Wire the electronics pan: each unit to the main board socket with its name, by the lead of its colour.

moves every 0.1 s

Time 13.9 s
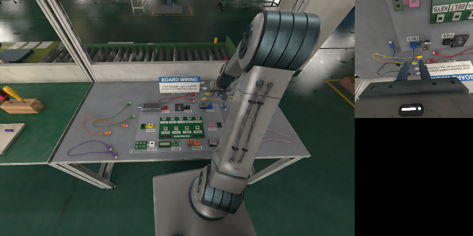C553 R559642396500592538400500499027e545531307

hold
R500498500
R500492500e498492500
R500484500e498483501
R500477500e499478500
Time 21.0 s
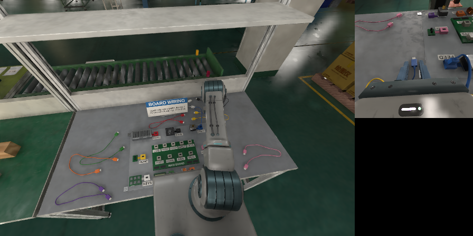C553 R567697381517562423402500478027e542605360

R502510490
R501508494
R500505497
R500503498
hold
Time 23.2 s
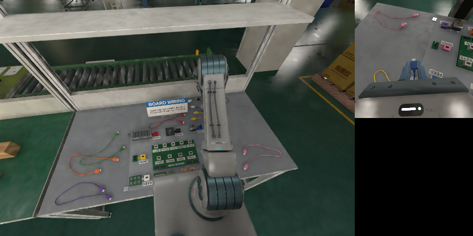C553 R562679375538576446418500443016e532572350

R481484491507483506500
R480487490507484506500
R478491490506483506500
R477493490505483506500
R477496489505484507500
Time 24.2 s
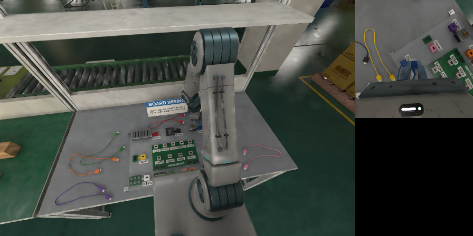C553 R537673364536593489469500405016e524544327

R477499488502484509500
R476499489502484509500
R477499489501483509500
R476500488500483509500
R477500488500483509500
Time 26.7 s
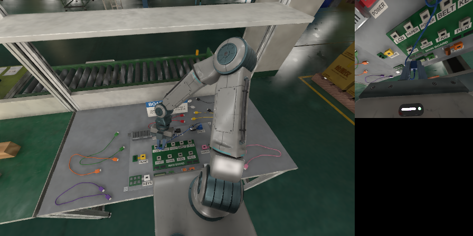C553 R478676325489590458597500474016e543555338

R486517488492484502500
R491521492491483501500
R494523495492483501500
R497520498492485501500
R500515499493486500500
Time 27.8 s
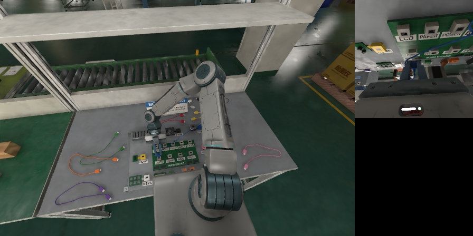C553 R474689322509579439599500515016e533582354

hold
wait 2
R499504499
R498508499500499499500
R498508500
R499506500
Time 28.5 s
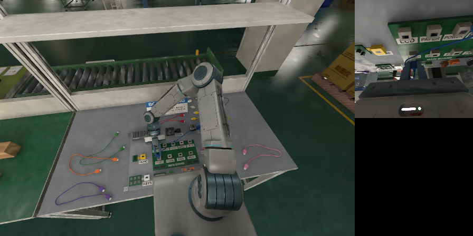C553 R474692322511579439599499516016e531584355

R501505500
R500504500
R500505500
R500506500
R500510500501500501500
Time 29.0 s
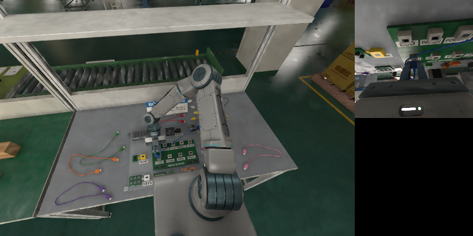C553 R474694322511578439599499516016e530586356

R500514500502500501500
R500515499503501500500
R500513500
R500514500
R500513500503500501500
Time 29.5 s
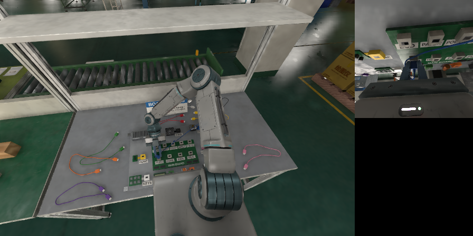C553 R473695322510579439599499515016e529587357

R500507500502500501500
R500501500501500500500
R500500500
R500500500500500500500
hold
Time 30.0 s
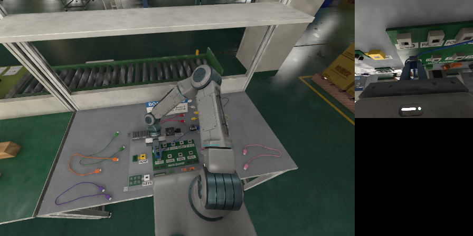C553 R474695322510579439599499515016e530586356

hold
R500500500500500500511
hold
hold
hold
R499498501
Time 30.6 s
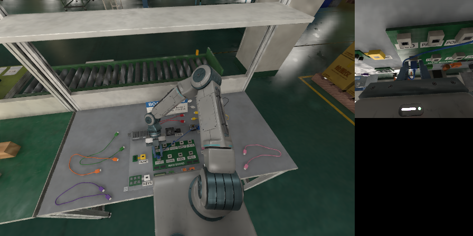C553 R474695322510578439599499515027e530587356

R499495504
R499489508501501500500
R498482510502502500500
R498478510503504500500
R499476509505507501500
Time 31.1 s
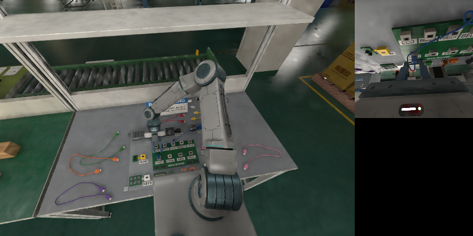C553 R473686326507581442599499511027e533581354

R500476508508511501500
R501476506510514500500
R503479509511514499500
R507484515511514499500
R511489520511515499500
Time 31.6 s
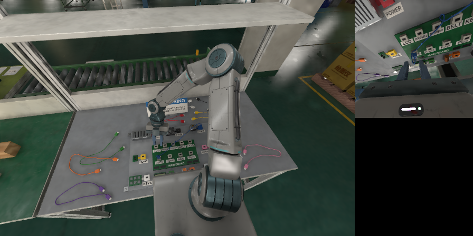C553 R475675333494591459599499485027e539562343

R512493522511515498500
R512496522511515497500
R512498522510514497500
R512499523510514497500
R513500523510515496500
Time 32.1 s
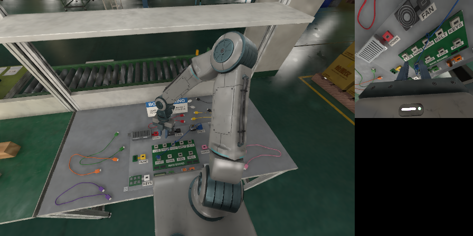C553 R481674344491597478592500460027e540550334

R512501522510515495500
R512501522510514494500
R513501523510514493500
R513501523509515493500
R512501522509515493500
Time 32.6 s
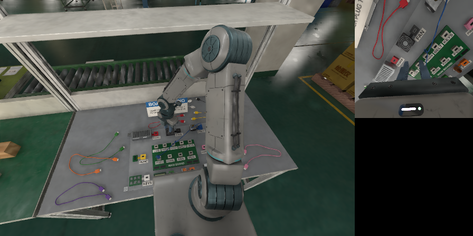C553 R488674356498600497577499436027e531544328

R513501522509514492500
R513502522508514492500
R512502523507515491500
R513501523507515491500
R513501523507514490500
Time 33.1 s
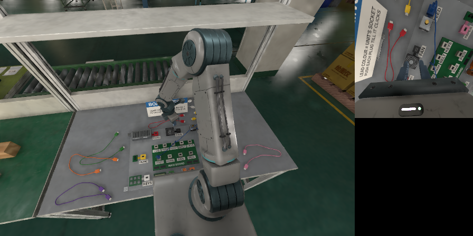C553 R496675370517598511553500416027e519544326

R513502522506514490500
R512503522505515490500
R512504523505515490500
R512505522504514489500
R512507521504514489500
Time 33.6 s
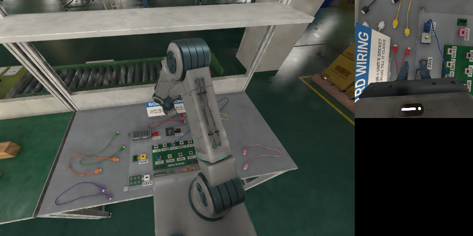C553 R502677381537592511531499405027e509551331

R512510521503515489500
R511513519502515489500
R509517517502514489500
R508520513502514488500
R505522509501514488500
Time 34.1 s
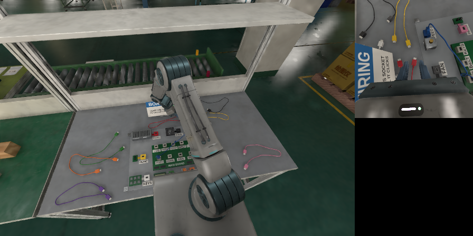C553 R508686391559580500500500400027e499568341

R503522505500514489500
R501518502499513490500
R500512500499511492500
R501507500499509494500
R501504500500506496500
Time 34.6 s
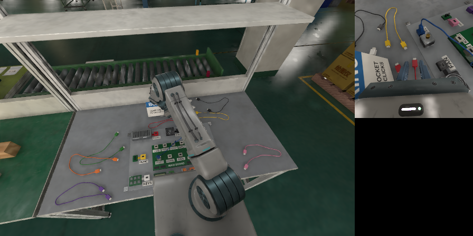C553 R508693392569570485479500402027e493586347

R500502500500502498500
R500500500500500499500
R500500500
hold
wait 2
R502504499
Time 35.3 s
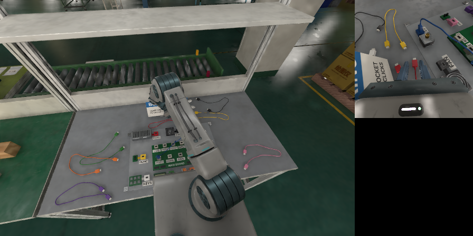C553 R508694392570569484478500402027e492588347

R503509498
R505511498
R505511498
R504510498500501500500
R503509499
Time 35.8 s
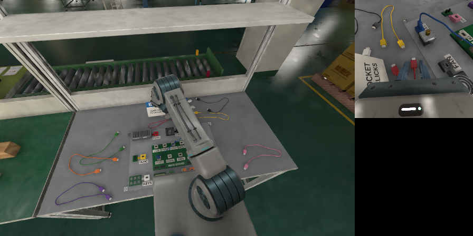C553 R510699391570569484477500403027e493591348

R503506500
R502503500
hold
R500500499500500500473
hold
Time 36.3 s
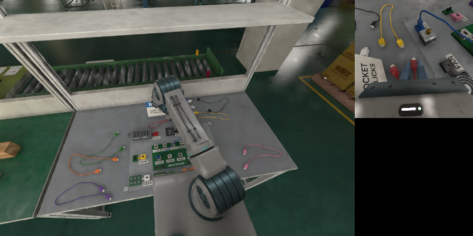C553 R511701390570569484477500403016e493592349

R500500500
hold
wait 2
R500495500500499500500
R500490500500498501500
R500485499500496503500
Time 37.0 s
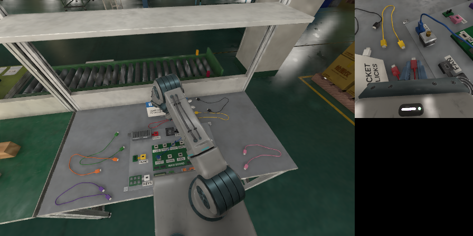C553 R511698390570570485479500402016e493590348

R500482499501494505500
R500480499501492507500
R500480499501489509500
R499481497500487511500
R499481495500486511500
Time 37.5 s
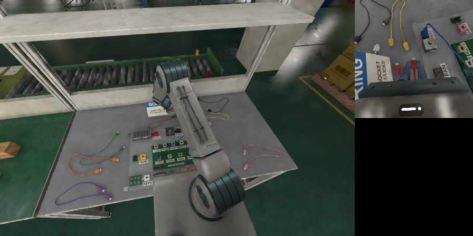C553 R511689390561579498496500400016e498572343

R498481494500486512500
R497482492499486512500
R497484491498486511500
R496485489497486511500
R495486487497486512500
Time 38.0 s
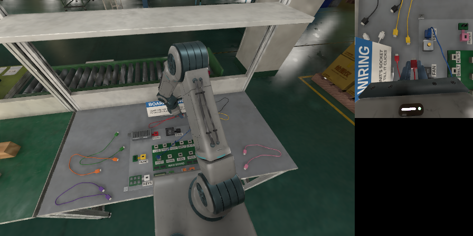C553 R509678384539592510526500404016e509554334

R496488485496486512500
R495490485495486511500
R494492484495486511500
R494494483495486510500
R494495482494486510500
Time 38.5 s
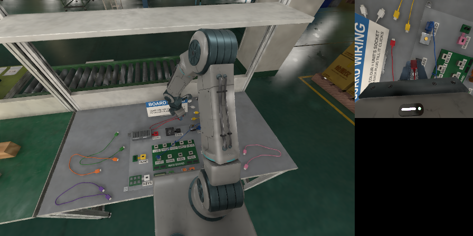C553 R506674376517598510551500414016e523545328

R494496482493486510500
R494497482493486510500
R494498482492486509500
R494499482492486509500
R494499482491485509500
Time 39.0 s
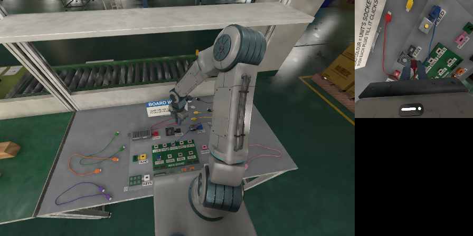C553 R503673367500600499571500429016e538543327

R494499482491485508500
R494500482491486507500
R494501481490486507500
R494502482489486506500
R494503482489486505500
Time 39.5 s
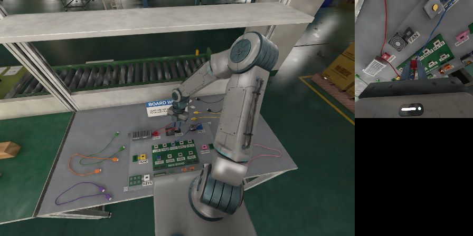C553 R499673356489597477589499454016e551549331

R494504482489486505500
R494506483489486505500
R494508484489486504500
R495510485489486503500
R495513487489485503500
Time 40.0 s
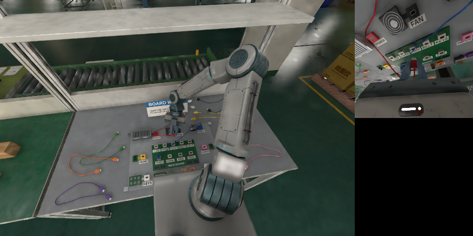C553 R496677347491589455598500479016e555561340

R496515489489485502500
R498517493489486501500
R499518496489486500500
R500517498489487500500
R500514499490488499500
